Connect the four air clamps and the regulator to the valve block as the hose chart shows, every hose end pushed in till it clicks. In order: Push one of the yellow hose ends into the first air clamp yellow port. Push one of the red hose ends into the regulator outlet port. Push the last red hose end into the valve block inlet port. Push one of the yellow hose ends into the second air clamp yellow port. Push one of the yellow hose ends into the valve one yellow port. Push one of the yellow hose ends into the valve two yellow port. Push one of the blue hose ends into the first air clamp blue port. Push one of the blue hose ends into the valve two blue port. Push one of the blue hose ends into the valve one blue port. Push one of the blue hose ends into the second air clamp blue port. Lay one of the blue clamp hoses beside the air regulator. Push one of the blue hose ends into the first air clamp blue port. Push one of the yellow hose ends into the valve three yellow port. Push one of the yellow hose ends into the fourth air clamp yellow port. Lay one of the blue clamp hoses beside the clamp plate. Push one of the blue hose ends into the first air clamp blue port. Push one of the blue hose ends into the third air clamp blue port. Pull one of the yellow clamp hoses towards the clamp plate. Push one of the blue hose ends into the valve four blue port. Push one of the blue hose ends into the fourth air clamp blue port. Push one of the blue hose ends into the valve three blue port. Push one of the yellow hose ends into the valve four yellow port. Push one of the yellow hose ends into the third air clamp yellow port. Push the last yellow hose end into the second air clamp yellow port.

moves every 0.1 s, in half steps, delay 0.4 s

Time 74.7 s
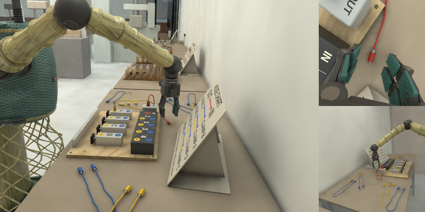C519 R516603542498600506595500531054e431493474

R494498525
R498498515
hold
hold
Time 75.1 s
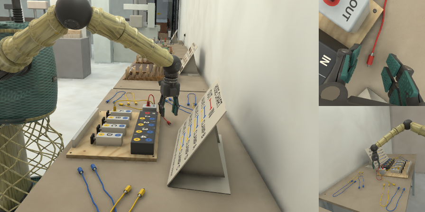C519 R515603545498600506595500532054e431493475

hold
R497510501500498500472
R497524501e506516494
R500536500500500500500
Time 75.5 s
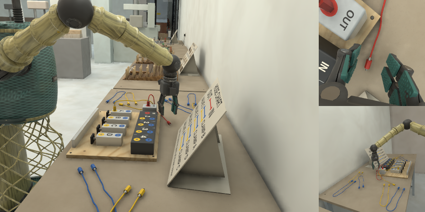C519 R515603547498600506595500532054e432492477

R500540500
R500534500
R497526501
R499516502
